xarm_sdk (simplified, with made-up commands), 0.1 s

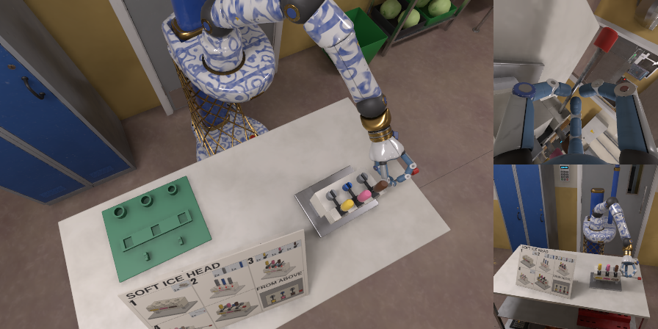R 752 178 119, 80 -5 -60, 60 -6 80, 14, tips 0 -16 133, 12 7 132, -12 7 132. Base. Camera 747 -327 886, -34 20 -92, 54 84 -2
arm.set_servo_cartesian([752.3, 178.2, 119.2, 126.7, -1.0, 85.8])
arm.set_gripper_position(81)
arm.move_thumb(0.0, -16.0, 132.7)
arm.move_index(12.3, 7.0, 132.1)
arm.move_middle(-12.2, 7.1, 132.5)
base.move(0.0, 0.0, 0.0)

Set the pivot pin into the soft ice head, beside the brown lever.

arm.set_gripper_position(101)
arm.move_thumb(0.0, -16.6, 132.9)
arm.move_index(13.9, 7.8, 132.4)
arm.move_middle(-13.8, 7.8, 132.8)
base.move(0.0, -0.1, 0.0)
